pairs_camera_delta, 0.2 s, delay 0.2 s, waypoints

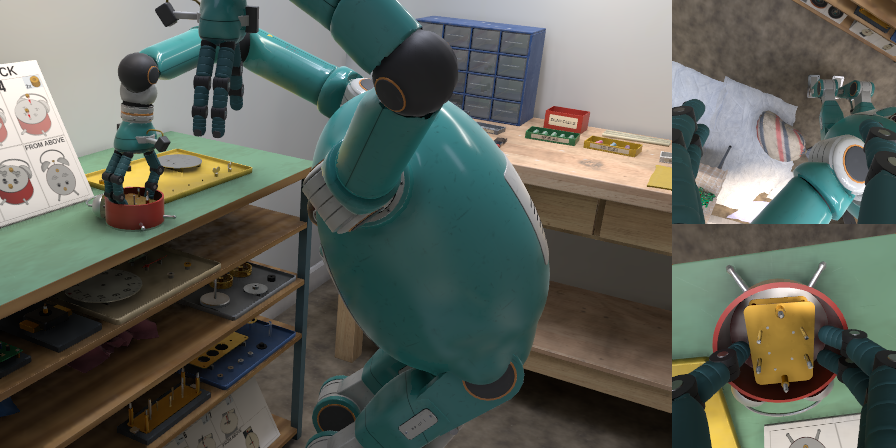R -385 -53 1504, -11 95 29, -54 19 -82, 58, tips 0 -38 146, 12 37 147, -12 37 147. L -144 -144 1005, -6 93 36, 11 -35 93, 126, tips 0 75 145, 12 -74 147, -12 -74 147. Base. Camera 559, 6 -93 -36

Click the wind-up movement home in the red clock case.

R: position x=+1 y=-13 z=-5 rotation rx=+0.0 ry=+0.3 rz=+0.2 grip=-1 thumb thumb_x=+0 thumb_y=+0 thumb_z=+0 index index_x=+0 index_y=+0 index_z=+0 middle middle_x=+0 middle_y=+0 middle_z=+0 | L: position x=+0 y=+0 z=+0 | base forward=+0 left=+0 turn_left=+0.0
